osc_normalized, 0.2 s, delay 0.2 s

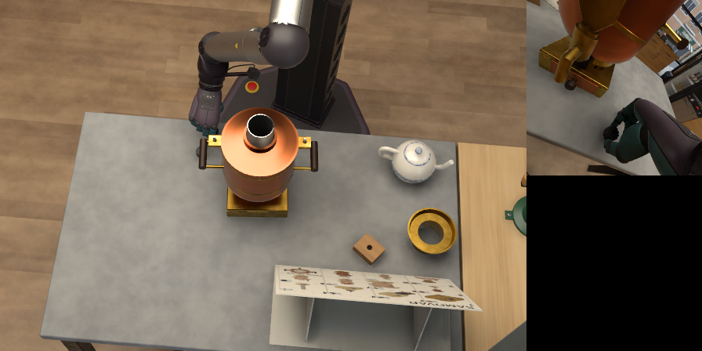R 398 -74 804, 0 0 -100, 97 26 0, 11, tips 15 29 124, 15 66 126, 7 45 64, -10 42 57, -22 41 52. Base. Camera 1236 417 2571, -40 -16 -90, -44 90 3

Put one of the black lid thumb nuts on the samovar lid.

[0.008, 0.048, 0.259, 0.003, 0.002, -0.042, 1.00, 0.000, 0.000, 0.000, 0.000, -0.006, -0.001, 0.000, 0.000, 0.000, 0.000, 0.000, 0.000, 0.000, 0.000, 0.000, 0.000, 0.000, 0.000]
